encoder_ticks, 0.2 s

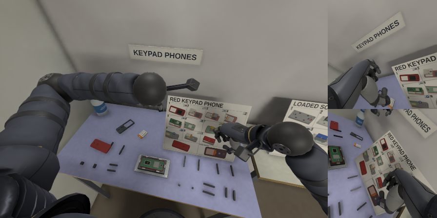R joints 36 41 -35 135 52 -91 22, 421 -119 174, 0 0 -100, 76 65 0, 5, tips 17 33 107, 18 61 107, 7 43 74, -10 40 66, -22 39 60. L joints 85 39 -74 134 44 -115 102, 479 142 284, 25 0 -97, -89 -39 -23, 28, tips 16 -17 107, 16 -77 108, 6 -44 74, -10 -40 66, -22 -39 59. Torso joints 698. Base. Head 17 45. Camera 128 23 613, 67 20 -71, 28 -96 0
2458,2510,1652,3582,2638,1017,2303,5,17,33,107,18,61,107,7,43,74,-10,40,66,-22,39,60,3012,2493,1207,3571,2551,739,3213,28,16,-17,107,16,-77,108,6,-44,74,-10,-40,66,-22,-39,59,698,0,0,2048,2236,2564

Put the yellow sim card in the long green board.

2457,2511,1653,3583,2638,1018,2303,5,17,33,107,18,61,107,7,43,74,-10,40,66,-21,39,59,3012,2492,1207,3572,2551,738,3214,28,16,-17,107,16,-76,108,6,-44,74,-10,-40,66,-22,-39,59,698,0,0,2121,2236,2564
